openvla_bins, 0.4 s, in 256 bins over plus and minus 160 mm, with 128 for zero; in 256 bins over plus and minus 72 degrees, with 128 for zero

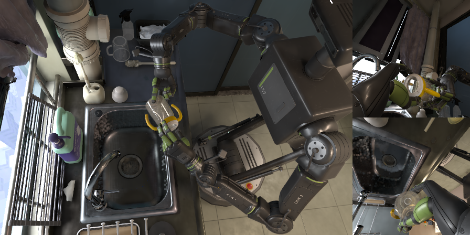R -69 -48 941, -14 94 -31, 24 34 91, 72, tips 12 0 126, 23 89 129, 7 84 126, -10 43 56, -22 41 51. L -25 32 897, -45 -78 43, 54 15 83, 57, tips 17 -11 124, 24 -84 125, 6 -83 125, -10 -43 56, -22 -41 51. Base. Camera 1015, 10 -43 -89

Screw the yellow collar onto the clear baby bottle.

128 128 128 128 128 128 150 129 128 128 128 128 128 128 128 128 128 128 128 128 128 128 126 128 128 89 63 165 113 128 128 128 128 128 128 128 128 128 128 128 128 128 128 128 128 128 128
